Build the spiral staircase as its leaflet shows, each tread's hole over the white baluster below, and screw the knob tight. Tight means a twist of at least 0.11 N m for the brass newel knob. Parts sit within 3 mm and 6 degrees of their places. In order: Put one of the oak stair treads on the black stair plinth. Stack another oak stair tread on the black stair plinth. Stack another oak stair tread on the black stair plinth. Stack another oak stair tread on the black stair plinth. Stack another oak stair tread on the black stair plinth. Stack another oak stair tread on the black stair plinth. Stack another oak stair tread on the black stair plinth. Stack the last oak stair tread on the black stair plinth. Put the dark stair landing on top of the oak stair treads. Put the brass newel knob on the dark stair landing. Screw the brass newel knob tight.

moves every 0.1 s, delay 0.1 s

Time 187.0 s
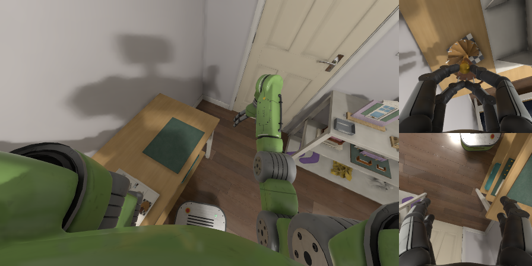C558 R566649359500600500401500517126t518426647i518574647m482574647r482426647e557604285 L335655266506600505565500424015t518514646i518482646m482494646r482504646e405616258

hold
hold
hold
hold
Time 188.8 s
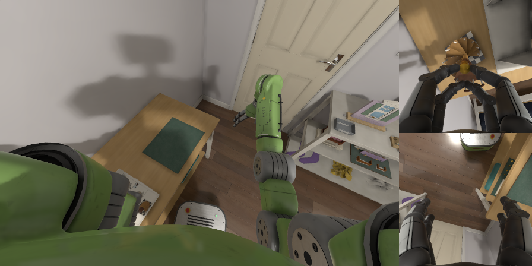C558 R566650359500600500401500517126t518426647i518574647m482574647r482426647e556605285 L335659265506600505565500424015t518514646i518482646m482494646r482504646e405619257

L501506499e500502501
L501504499e500500501
Re500500500 L501504499500500500500e501499501
Re500501500 Le501499500
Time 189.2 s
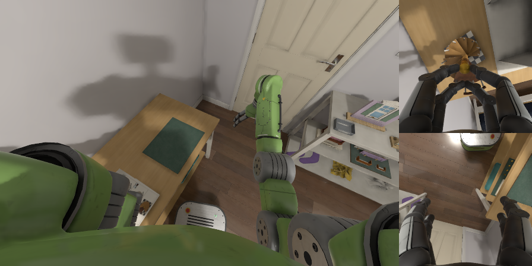C558 R566650359500600500401500517126t518426647i518574647m482574647r482426647e556605285 L335662265506600505565500424015t518514646i518482646m482494646r482504646e406619257

L501500498
hold
hold
L499500501500522500500i500525489m500526485r500473484
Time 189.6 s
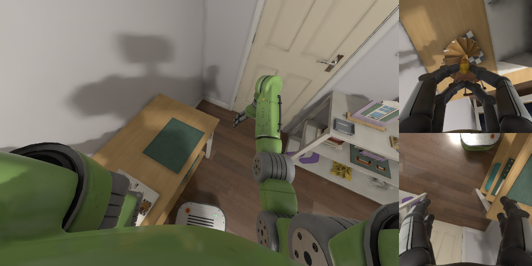C558 R565650359500600500401500517126t518426647i518574647m482574647r482426647e556606285 L335663265506600505565500424015t519514646i518482646m482494646r482504646e406619257

L497500505500544500500
L498500507500553500500
L500500508500554501500t500484493i500524490m500525486r500474485
L502501508500554501500
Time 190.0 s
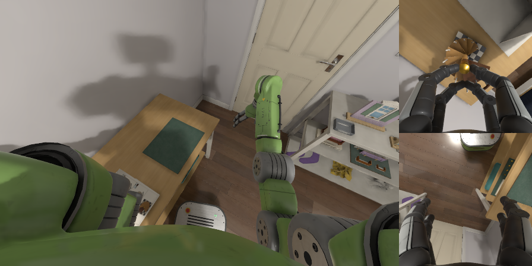C558 R566650359500600500401500517126t518426647i518574647m482574647r482426647e556606285 L334663268508600500500500400015t519513646i518482646m482494646r482504646e405615260

L504501507500554500500r500475485
L506501507500554500500
L507501506500554500500
L509501504500554500500
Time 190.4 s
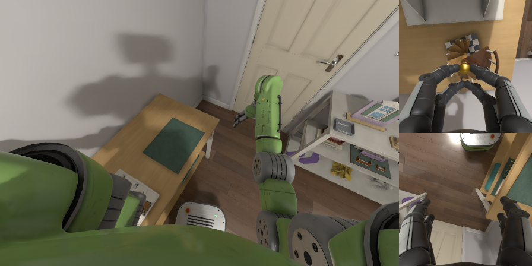C558 R566650359500600500401500517126t518426647i518574647m482574647r482426647e556606285 L335663271505600494428500431015t518514646i518482646m482494646r482504647e407612262

L510501503500554500500
L511501501500553500500
L512501499500553500500
L512501497500554500500
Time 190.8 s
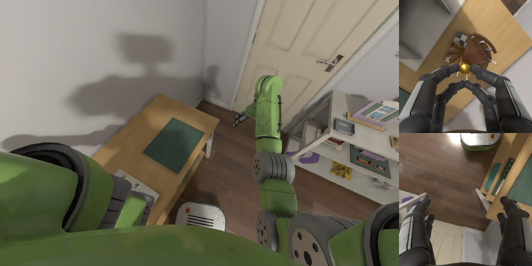C558 R566650359500600500401500517126t518426647i518574647m482574647r482426647e556606284 L338663273500600492400499493015t518514646i518483646m482494646r482504647e412611262

L511501495500554499500
L510501493500554499500t500483492i500521490m500524486
L509501492500553499500
L508501490500553500500e512503494
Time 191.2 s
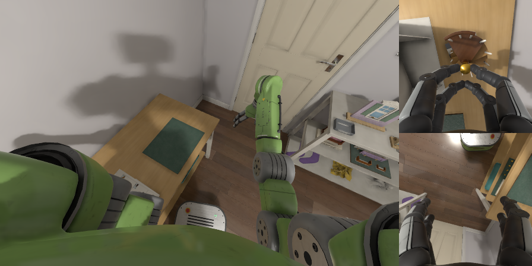C558 R566650359500600500401500517126t518426647i518574647m482574647r482426647e556606284 L341663272494600494426500567015t519515646i518483646m482494646r482504647e419611260

L506501489500553500500e510505494
L504501488500553499500e506504494
L503501488500553499500e502503495
L501501488500554500500e500501495
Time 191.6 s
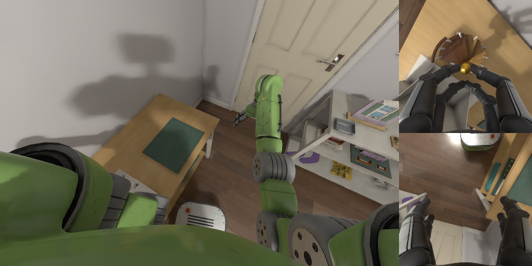C558 R565649359500600500401500517126t518426647i518574647m482574647r482426647e556605284 L343662268492600501506500600015t519515646i518484646m482494646r482504647e423611258

L499501489500550500500t500487494i500516494m500519490r500481490e498498496
L499501491499531499500t500496498i500506498m500507497r500493497e497497498
L500501495499512499500t500501500i500499500m500499500r500501500e498499499
L501501497500502500500t500501500m500499500r500501500e500500500
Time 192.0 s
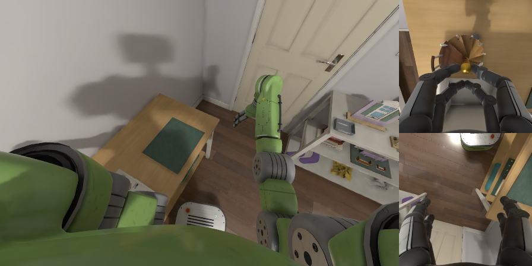C558 R565650359500600500401500517126t518426647i518574647m482574647r482426647e556606285 L342663266494600504553500585017t519517646i518483646m482493647r482505647e422611257

Lt500501500i500498500m500498500r500502500
Lt500502500i500498500
Lt500505500i500494500m500493500r500506500
Lt499506500m500488500r500512500
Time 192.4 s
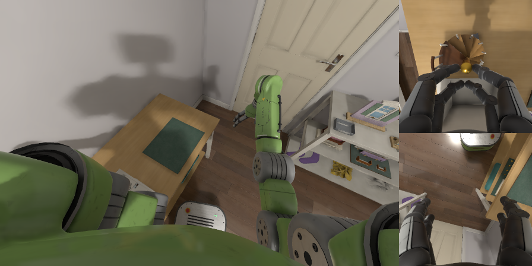C558 R565650359500600500401500517126t518426647i518574647m482574647r482426647e556606285 L342663266494600504552500585022t519519647i518481646m482491647r482507647e422611257

Li500496501r500513500
Lt499500500i500500501
L501498500499494498500t500497500i500502501
L501497502498482494500i500503500
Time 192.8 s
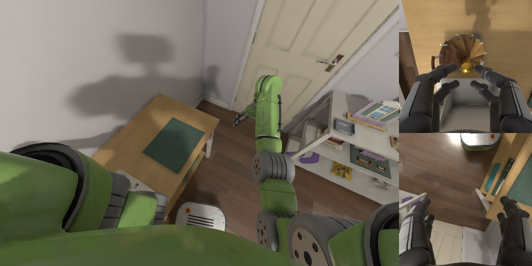C558 R565650359500600500401500517126t518426647i518574647m482574647r482426647e556606285 L342663266494600504551500586031t518524647i518477647m482480647r482519647e422611257

L501496503497474492500
L500496504497472491500t500499500
L500497505498465493500
L500498506499453496500
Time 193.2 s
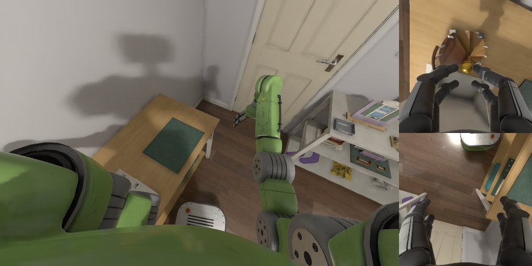C558 R565650359500600500401500517126t518426647i518574647m482574647r482426647e556606285 L343662268506600500507500600026t518521647i518479647m482479647r482520647e415608259

L499498506500446499500
L498498506500443500500
L497499505500443500500
L495499504500443501500
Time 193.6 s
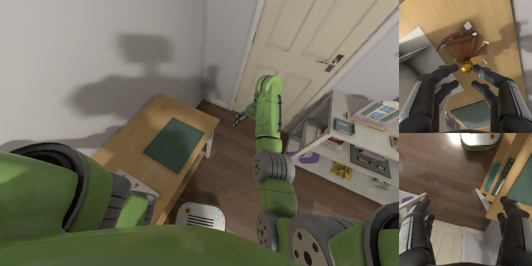C558 R566650359500600500401500517126t518426647i518574647m482574647r482426647e556606285 L341661271505600504432501573026t518521647i518479647m482479647r482520647e413613259

L494500503500442501500
L493500502501443500500
L493499500501443500500
L493499498500443500500
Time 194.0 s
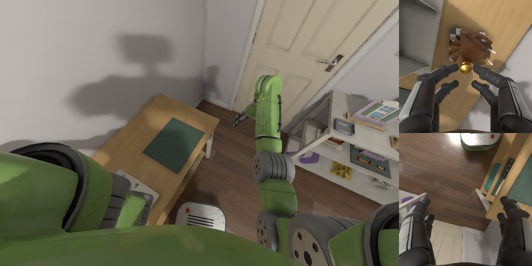C558 R566650359500600500401500517126t518426647i518574647m482574647r482426647e556606285 L338662273500600507400500496026t518521647i518479647m482479647r482520647e412619259

L494499496500442500500
L494499495500442500500
L495499493500442500500
L496499492500443500500
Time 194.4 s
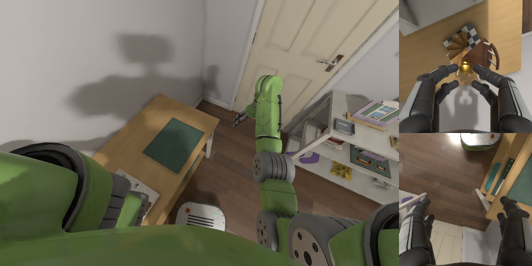C558 R566650359500600500401500517126t518426647i518574647m482574647r482426647e556606285 L335662271495600504438500421025t518521647i518479647m482479647r482520647e411624259

L497499491500443500500
L499500491500442500500
L501499491500443501500
L503499491500443500500
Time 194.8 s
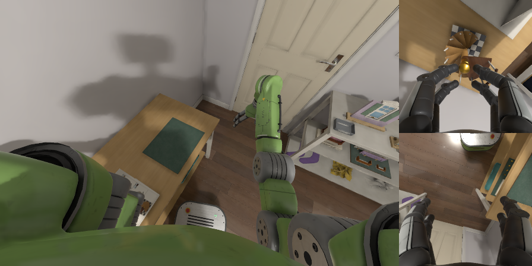C558 R566650359500600500401500517126t518426647i518574647m482574647r482426647e556606285 L334662267493600499519500402025t518521647i518479647m482479647r482520647e410627259

L505499492500443500500
L506499493500442500500
L507499494500443500500
L508499495500443500500
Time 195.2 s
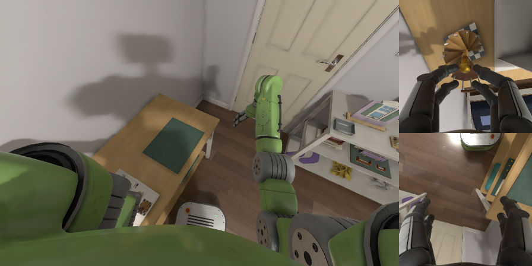C558 R566650359500600500401500517126t518426647i518574647m482574647r482426647e556606285 L336662265496600494581500441025t518521647i518479647m482479647r482520647e409628260

L508500496500443500500
L509500498500442500500
L509499500500443500500
L509499502500443500500
